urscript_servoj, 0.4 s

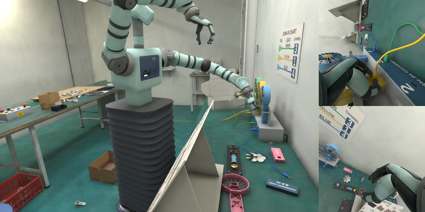R joints 137 53 -93 104 -112 99 -125, 430 -54 514, 0 0 -100, 99 -15 0, 35, tips 12 15 104, 18 63 106, 4 63 105. L joints 55 60 -70 67 -66 30 72, 613 337 103, 57 17 -80, -22 97 4, 3, tips 18 -27 91, 16 -48 91, 6 -38 53. Torso joints 321. Base. Camera 761 -918 485, -55 79 -27, 83 55 -7
servoj([2.3885, 0.9280, -1.6150, 1.8234, -1.9489, 1.7338, -2.1783]) # right
rq_move(143) # right
set_thumb([0.012, 0.015, 0.104]) # right
set_index([0.018, 0.063, 0.106]) # right
set_middle([0.004, 0.063, 0.105]) # right
servoj([0.9623, 1.0524, -1.2163, 1.1636, -1.1565, 0.5225, 1.2553]) # left
rq_move(246) # left
set_thumb([0.018, -0.027, 0.091]) # left
set_index([0.016, -0.048, 0.091]) # left
set_middle([0.006, -0.038, 0.053]) # left
set_torso([0.321])
set_base([0.000, 0.000, 0.0000])

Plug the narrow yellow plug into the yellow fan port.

servoj([2.3860, 0.9251, -1.6160, 1.8183, -1.9490, 1.7322, -2.1805]) # right
set_index([0.018, 0.062, 0.106]) # right
servoj([0.9444, 1.0195, -1.1567, 1.0879, -1.1159, 0.6245, 1.0790]) # left
rq_move(255) # left
set_thumb([0.017, -0.046, 0.080]) # left
set_index([0.019, -0.030, 0.078]) # left
set_middle([0.006, -0.038, 0.052]) # left
set_base([0.000, 0.000, 0.0005])
